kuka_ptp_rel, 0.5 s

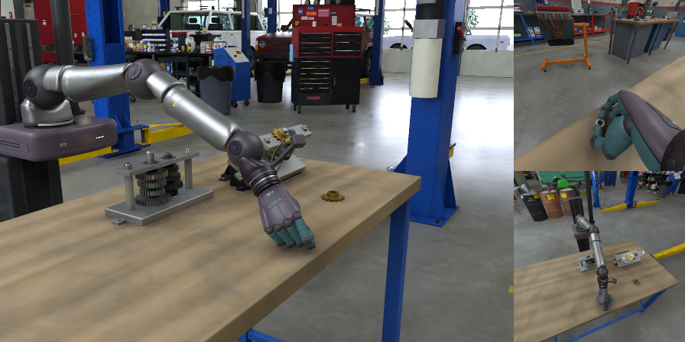R joints -7 85 -29 30 12 22 72, 902 -22 859, 45 32 -83, 58 -81 0, 5, tips 18 32 107, 18 59 109, 7 44 64, -10 41 57, -21 40 52. Torso joints 700. Base. Camera 1314 -821 1256, -54 80 -27, 83 56 0

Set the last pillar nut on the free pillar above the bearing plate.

PTP_REL {A1 -4.69, A2 -9.61, A3 1.13, A4 18.07, A5 0.07, A6 -7.46, A7 -2.03}
GRIP(0.0)
